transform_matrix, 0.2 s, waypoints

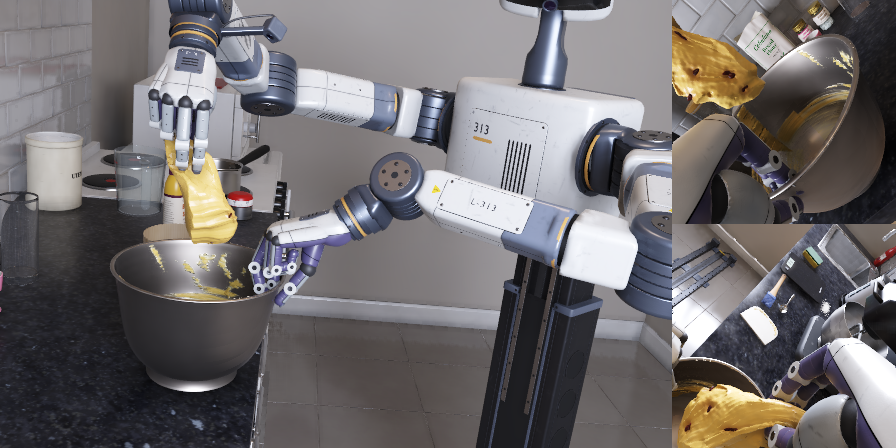R 683 -63 305, 3 -5 -100, 56 83 -3, 5, tips 15 36 124, 24 57 125, 6 56 124, -10 43 56, -22 42 51. L 592 15 136, 27 -8 -96, -70 67 -25, 0, tips 15 -38 125, 25 -50 126, 7 -53 125, -10 -43 56, -22 -42 51. Camera 1128 734 506, -63 -72 -28, -77 63 10
right matrix: -0.827 0.561 0.025 0.683 0.560 0.827 -0.049 -0.063 -0.048 -0.026 -0.998 0.305; gripper: 0.005; thumb: 0.015 0.036 0.124; index: 0.024 0.057 0.125; middle: 0.006 0.056 0.124; ring: -0.010 0.043 0.056; little: -0.022 0.042 0.051
left matrix: -0.663 -0.699 0.266 0.592 -0.738 0.670 -0.080 0.015 -0.122 -0.250 -0.961 0.136; gripper: 0.000; thumb: 0.015 -0.038 0.125; index: 0.025 -0.050 0.126; middle: 0.007 -0.053 0.125; ring: -0.010 -0.043 0.056; little: -0.022 -0.042 0.051

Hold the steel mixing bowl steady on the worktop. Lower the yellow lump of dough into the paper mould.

right matrix: -0.823 0.568 0.016 0.668 0.567 0.822 -0.048 -0.094 -0.040 -0.030 -0.999 0.306; gripper: 0.000; thumb: 0.017 0.051 0.118; index: 0.022 0.048 0.122; middle: 0.005 0.049 0.121; little: -0.021 0.042 0.051
left matrix: -0.664 -0.699 0.267 0.592 -0.738 0.670 -0.079 0.016 -0.124 -0.250 -0.960 0.136; thumb: 0.018 -0.049 0.121; index: 0.023 -0.044 0.123; middle: 0.006 -0.050 0.124; ring: -0.010 -0.044 0.056
